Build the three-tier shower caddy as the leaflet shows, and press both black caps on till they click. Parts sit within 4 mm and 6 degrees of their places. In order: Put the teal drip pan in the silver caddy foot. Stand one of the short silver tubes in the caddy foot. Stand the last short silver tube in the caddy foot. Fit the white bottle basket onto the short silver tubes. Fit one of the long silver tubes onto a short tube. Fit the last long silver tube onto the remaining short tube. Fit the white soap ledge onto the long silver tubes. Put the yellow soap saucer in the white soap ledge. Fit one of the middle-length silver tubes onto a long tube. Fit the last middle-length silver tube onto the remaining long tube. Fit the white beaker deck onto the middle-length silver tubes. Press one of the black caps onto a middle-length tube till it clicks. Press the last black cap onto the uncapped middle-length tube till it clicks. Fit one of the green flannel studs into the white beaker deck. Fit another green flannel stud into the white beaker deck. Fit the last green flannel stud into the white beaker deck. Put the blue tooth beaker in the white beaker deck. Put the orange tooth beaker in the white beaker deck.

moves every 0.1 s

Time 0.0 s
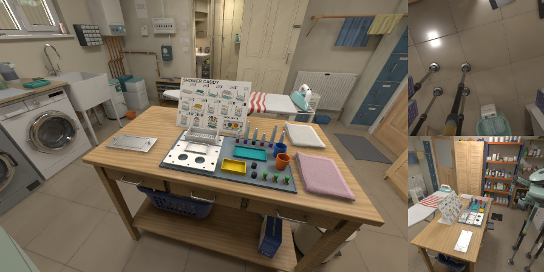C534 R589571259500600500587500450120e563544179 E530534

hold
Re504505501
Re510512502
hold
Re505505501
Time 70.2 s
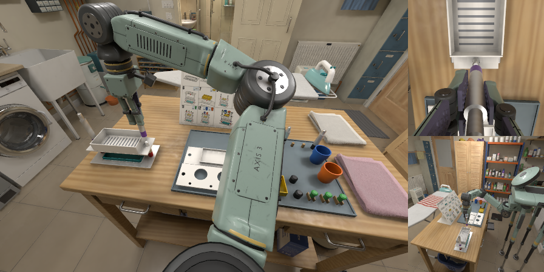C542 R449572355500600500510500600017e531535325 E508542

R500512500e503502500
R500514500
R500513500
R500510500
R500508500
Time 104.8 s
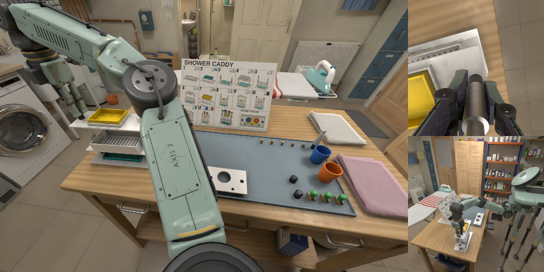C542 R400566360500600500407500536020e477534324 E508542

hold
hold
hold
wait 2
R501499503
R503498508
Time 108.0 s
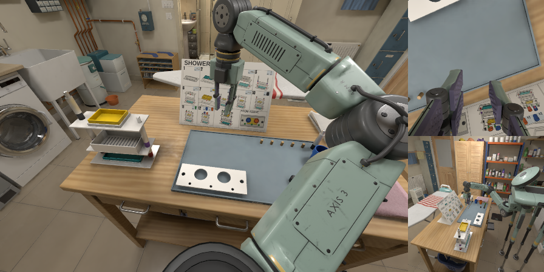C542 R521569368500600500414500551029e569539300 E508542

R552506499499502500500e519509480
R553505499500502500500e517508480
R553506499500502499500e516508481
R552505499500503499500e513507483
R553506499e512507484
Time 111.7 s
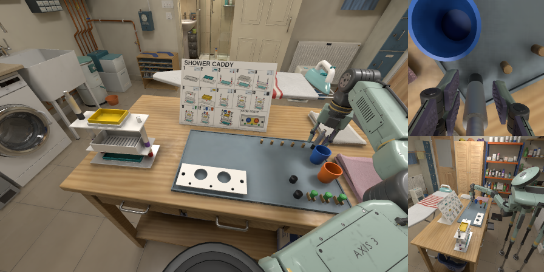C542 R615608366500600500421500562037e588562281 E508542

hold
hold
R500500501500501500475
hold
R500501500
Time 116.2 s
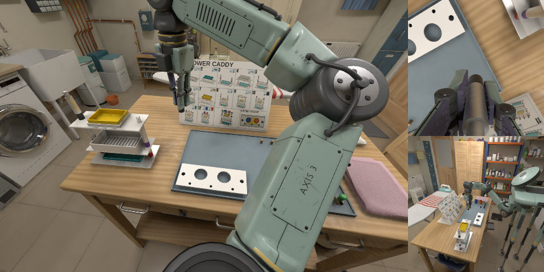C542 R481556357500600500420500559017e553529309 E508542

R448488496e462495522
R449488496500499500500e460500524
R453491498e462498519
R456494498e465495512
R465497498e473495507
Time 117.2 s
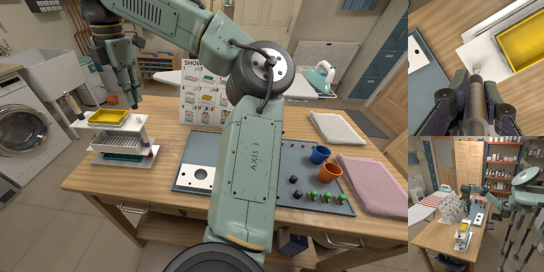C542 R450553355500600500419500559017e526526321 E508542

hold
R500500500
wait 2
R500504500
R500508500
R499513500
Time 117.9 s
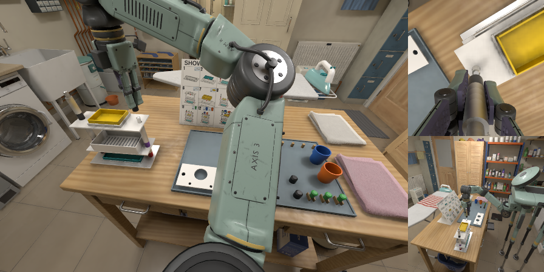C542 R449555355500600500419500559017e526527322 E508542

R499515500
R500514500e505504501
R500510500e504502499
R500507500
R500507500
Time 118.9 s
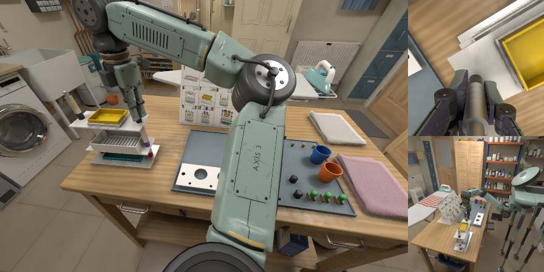C542 R449566355500600500419500559019e529532324 E508542

R500502500
hold
hold
hold
hold
R502499503
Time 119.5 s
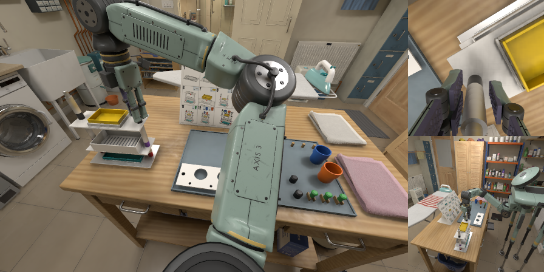C542 R449566355500600500419500559029e529532324 E508542

R505498507500500500508
R510496513e504499498
R515495517e506498497
R522498511500505501500
R527504501499510501509
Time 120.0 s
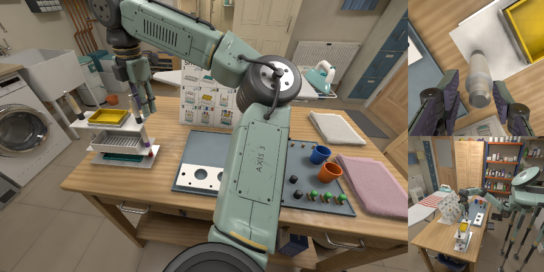C542 R456565361500600500421500561038e533532323 E508542

R529509491498514501500
R531512483498517501517e536501483
R531514480498518502500e538500478
R530513480498518502520
R530514480498518502500
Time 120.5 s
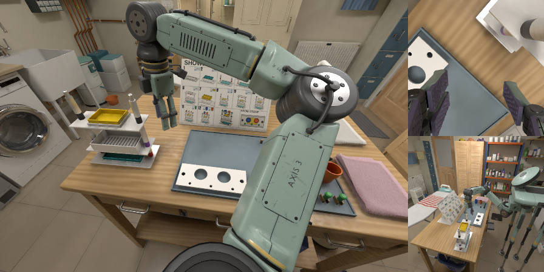C542 R472571353496600498443500582065e552534313 E508542

R530514480498517502517
R530514479498517502500
R528514481499517502521e531518480
R526514483499515501500e528520482
R524513485499514501500e525514479
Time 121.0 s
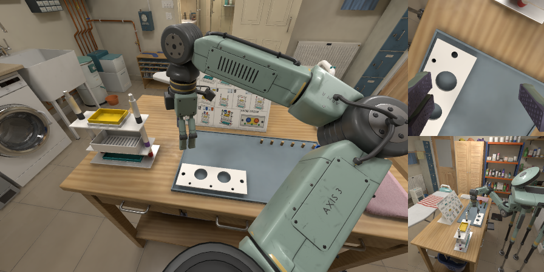C542 R488579342491600498471499596094e569541302 E508542

R522513485499513501500e522508476
R521514485499512502512e521509475
R522517485499512502500e521511473
R524521484499514502500e522513469
R526527483499515502500e523517465
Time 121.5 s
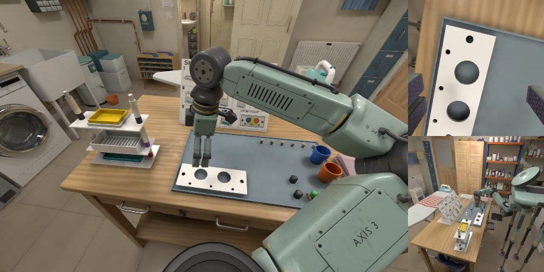C542 R500588334488599500495500600106e582547287 E508542

R526531483499515502500e522519463
R520531487500511501500e516518471
R513529491500508501500e510515480
R506522496
R503514498500501500500
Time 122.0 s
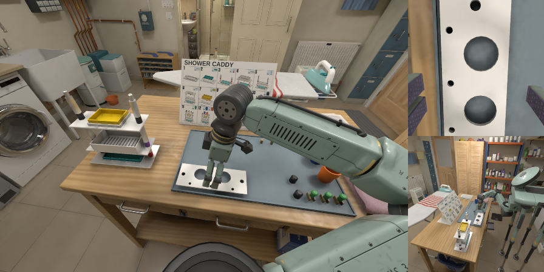C542 R509603328485599502514500599106e590556273 E508542

R501509500
R500505500
hold
hold
hold
R500503500
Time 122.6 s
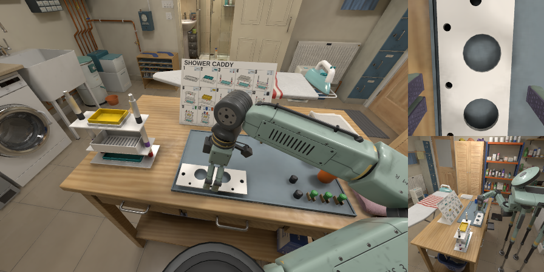C542 R509606328485599502514500599106e590558273 E508542

R500507500
R500512500
R500514499
R500512499500501500500
R500507500500501500475
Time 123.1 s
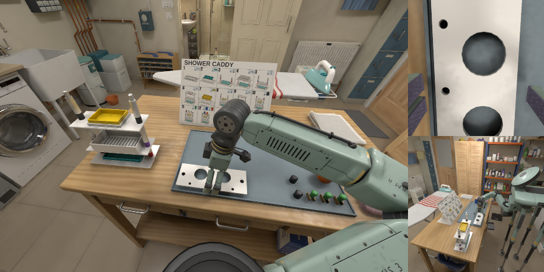C542 R509611328485599502515500599106e591561273 E508542

R500504500
R500503500
hold
hold
hold
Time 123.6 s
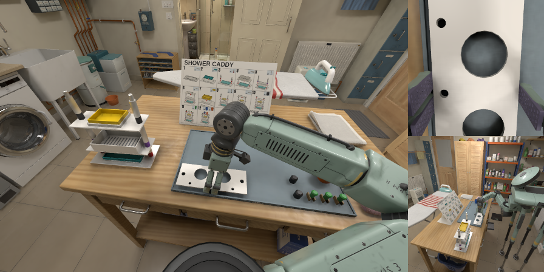C542 R509613328485599502515500599088e591561273 E508542

hold
hold
R500495500500500500490e499494499
R500489500
R500481500
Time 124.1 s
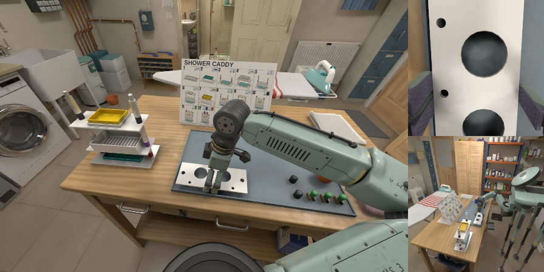C542 R509610328485599502515500599088e590559273 E508542

R499473500
R499463501e495482502
R497456502e493476503
R495450502e491475506
R493449502e489475508
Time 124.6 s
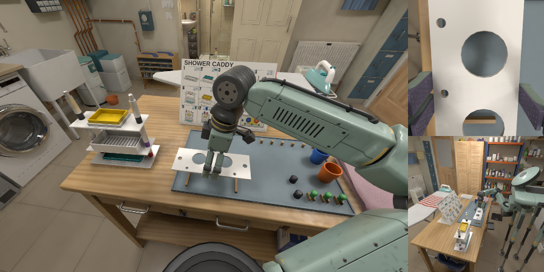C542 R508590328485599503515500599088e587550274 E508542

R491448503e487473510
R488449505e484471512
R484449506500499500500e481470514
R480452507e478473518
R475455509e476482530
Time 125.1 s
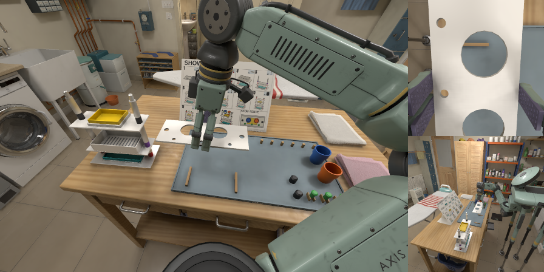C542 R501562331485599502514500599088e578534281 E508542

R470458511e472485536
R464463514e467488541
R459470515500499500500e463487539
R454479516e460492541
R451486517e458492536
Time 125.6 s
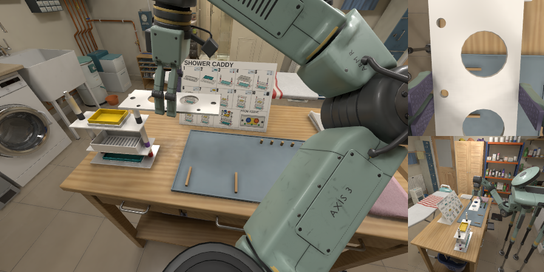C542 R480544338486599501513501599088e560528302 E508542

R451493518501499500500e457497534
R450496518e455500533
R449498518e456498526
R450499518501499501500
R450500518e452504523
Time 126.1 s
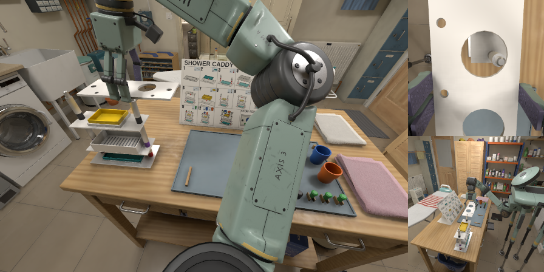C542 R453541347486599501511501599088e535525317 E508542

R449501519
R452503518
R457503516501499501500
R466505512
R474507510
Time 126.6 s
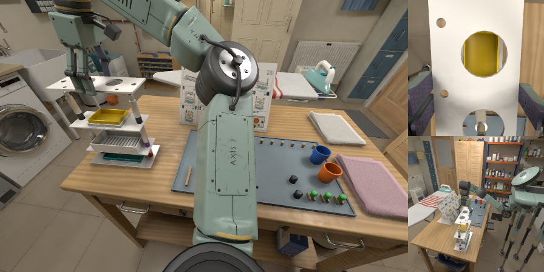C542 R429542355485599501510501600088e510527325 E508542

R485507507501500500500
R493506504
R497504502
Re501498499
R500501500
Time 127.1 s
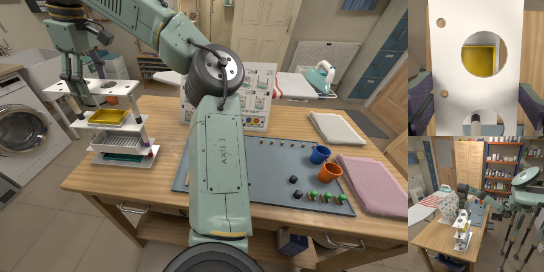C542 R425545357485599501510500600088e506528325 E508542

hold
hold
hold
R500503500
R501506500
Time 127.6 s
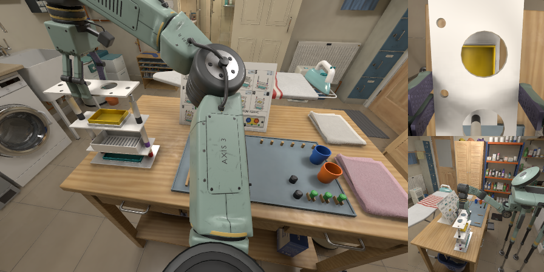C542 R425546357485599502510500600088e507528325 E508542

R501508500
R500507500
R500507499
R500507500
R500508500
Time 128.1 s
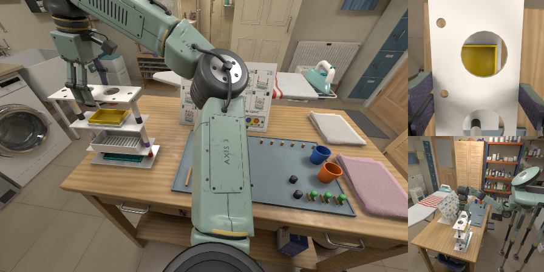C542 R425550357485599502510500600088e509530327 E508542

R500510500
R500509500
R500507500500500500510
R500504500
R500502500
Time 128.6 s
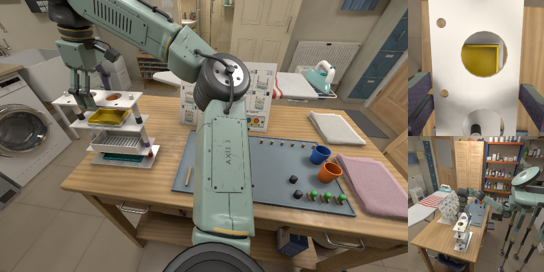C542 R425554357485599502510500600096e510533328 E508542

hold
hold
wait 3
R500496500
R501491500e499493496
R504483499e499490494
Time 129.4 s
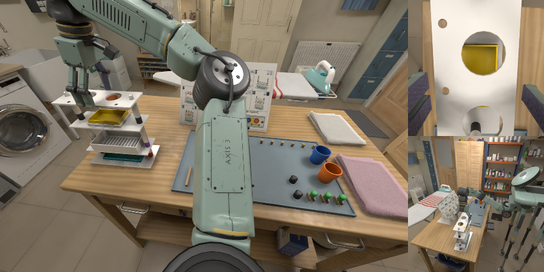C542 R425551357485599502510500600098e510531327 E508542

R510479497500501500500e503490493
R525483495500502501500e520493494
R540490493500503501500e537497493
R549498491500503501500e548503493
R551506490500503501494e551508492
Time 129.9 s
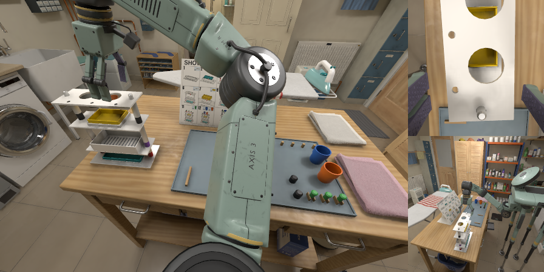C542 R443545354484599503514499599098e523529323 E508542

R552510489499503500500e552511489
R551512490499503500488e549513487
R550514490499502500500e548516485
R551515490499502500492e546518483
R551515490499503500500e544519480
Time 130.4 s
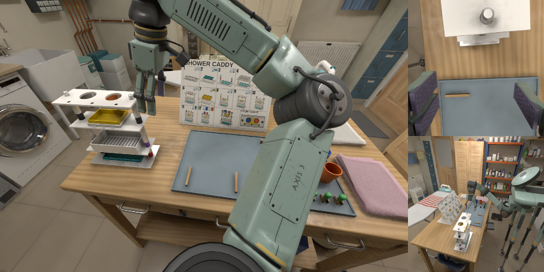C542 R471552348482598504519500598080e551537316 E508542

R550515490499503501492e542521478
R551515490500503501500e543515469
R552516490500503500492e541509462
R551515489499503500500e538504456
R551515490499503500491e534505455
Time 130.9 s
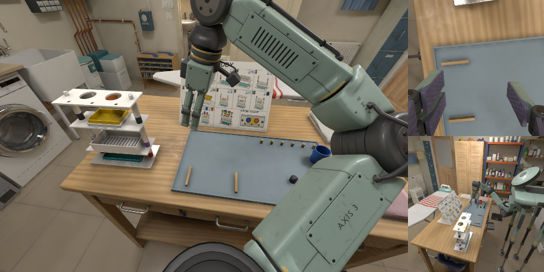C542 R499561343481598505525500597068e574544298 E508542

R550515490500502500500e530506454
R549515490500502501491e526507454
R551514490500503501500e522505451
R550514490500503500491e518505452
R551515490500503500500e515510457
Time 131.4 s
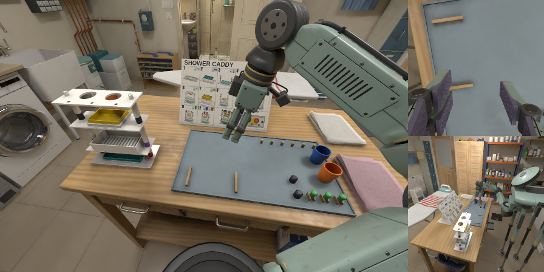C542 R526569338480598507530500596051e587548272 E508542

R550515490500503500491e511506457
R551515490500503500500e508505457
R550515490500503500493e504500458
R549517490500503500500e503505464
R549518490500503500500e503511470
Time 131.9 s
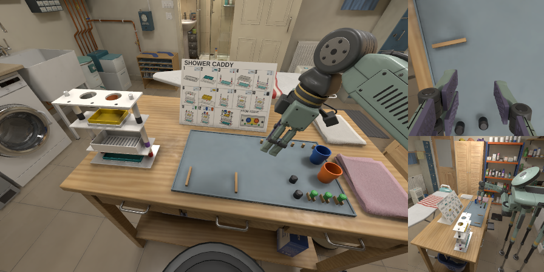C542 R553577332479597508535500594040e592551249 E508542

R548521491500503500500e500505470
R546524492500503500500e500506473
R542528491500503500500e502515479
R538532492e503521484
R527531495500501500500e502519488
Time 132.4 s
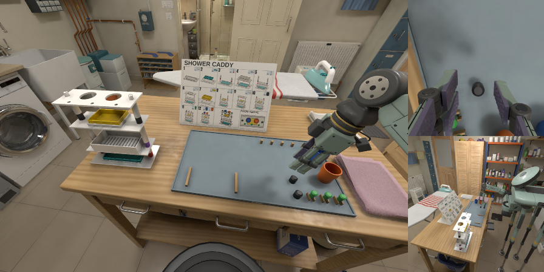C542 R576592328478597509539500592040e593559237 E508542

R517528497500501500500e501515490
R509523498
R504516499500501499500
R501510500
R500504500
